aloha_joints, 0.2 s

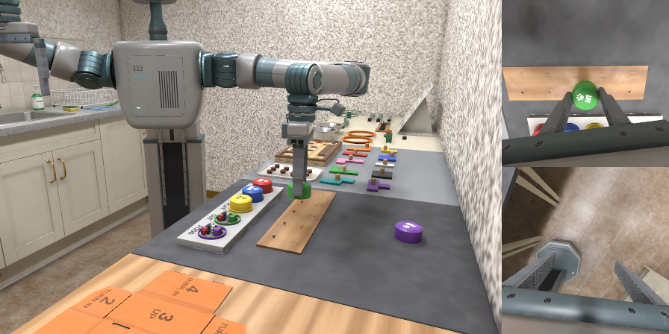R joints 128 56 -99 124 -61 97 -112, 441 -279 316, 0 0 -100, 0 -100 0, 128. L joints 81 68 -80 107 -93 92 -66, 546 441 89, 0 0 -100, 97 -26 0, 56. Torso joints 696. Base. Camera 1416 322 387, -96 0 -27, 0 100 0
[1.419, 1.188, -1.405, 1.869, -1.620, 1.609, -1.160, 0.44, 2.227, 0.976, -1.735, 2.157, -1.057, 1.688, -1.960, 1.00, 0.696, 0.000, 0.000, 0.000]

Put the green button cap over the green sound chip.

[1.447, 1.103, -1.424, 1.892, -1.614, 1.620, -1.426, 0.36, 2.227, 0.976, -1.736, 2.157, -1.057, 1.687, -1.961, 1.00, 0.696, 0.000, 0.000, 0.000]
